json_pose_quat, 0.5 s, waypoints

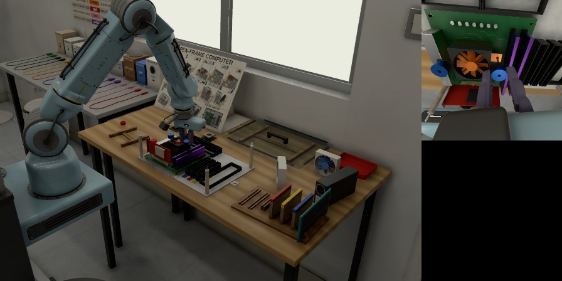R 491 -96 84, 0 0 -100, 27 -96 0, 22. Base. Camera -375 -1028 742, 65 60 -46, 68 -73 0
{"arm": {"position": [0.491, -0.096, 0.084], "rotation": [0.002, -0.991, -0.137, -0.002], "gripper": 0.022}, "base": [0.000, 0.000, 0.000]}

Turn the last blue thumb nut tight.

{"arm": {"position": [0.502, -0.099, 0.084], "rotation": [0.000, -0.902, 0.431, -0.004], "gripper": 0.016}}
